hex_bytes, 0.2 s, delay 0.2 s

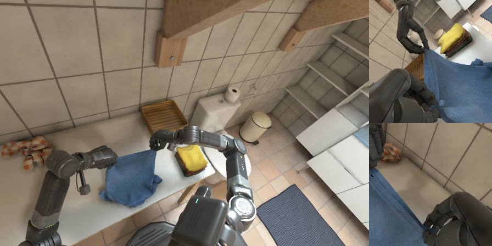R 36 771 446, -23 96 -17, -77 -7 63, 0, tips 16 43 122, 21 56 125, 4 55 124, -12 52 122, -27 54 110. L -145 772 343, 5 98 21, -79 17 -58, 0, tips 15 -41 123, 20 -56 125, 4 -54 125, -12 -50 122, -27 -52 110. Base. Camera 994, 18 76 62, 97 -23 0

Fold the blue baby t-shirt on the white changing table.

7AC87E8898257F480CFE980080080080080080080080080080080080080080080078A8078A37F17F17F4FFA800800800800800800800800800800800800800800800800800800
